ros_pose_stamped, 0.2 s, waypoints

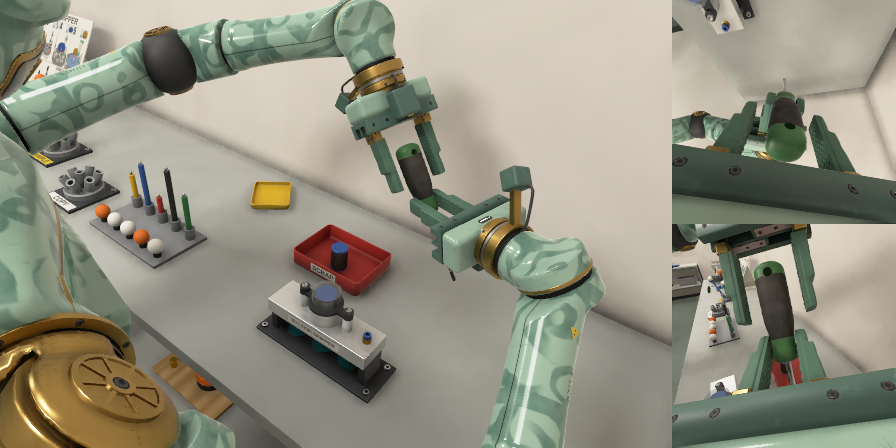R 559 -132 268, 21 97 -12, 97 -19 16, 26. L 558 -104 300, 2 -60 -80, 97 -19 17, 60. Base. Camera 80 -455 614, 57 60 -57, 75 -66 5
right_pose: {position: {x: 0.5591, y: -0.1319, z: 0.2678}, orientation: {x: -0.544, y: -0.516, z: -0.546, w: 0.373}}
right_gripper: {position: 0.0258}
left_pose: {position: {x: 0.5580, y: -0.1043, z: 0.3001}, orientation: {x: 0.750, y: 0.583, z: -0.185, w: 0.254}}
left_gripper: {position: 0.0595}
base: {forward: 0.0000, left: 0.0000, turn_left: 0.000}

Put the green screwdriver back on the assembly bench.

right_pose: {position: {x: 0.5587, y: -0.1312, z: 0.2686}, orientation: {x: -0.545, y: -0.514, z: -0.548, w: 0.373}}
right_gripper: {position: 0.0160}
left_pose: {position: {x: 0.5579, y: -0.1038, z: 0.3000}, orientation: {x: 0.750, y: 0.582, z: -0.186, w: 0.252}}
base: {forward: 0.0002, left: -0.0006, turn_left: 0.000}
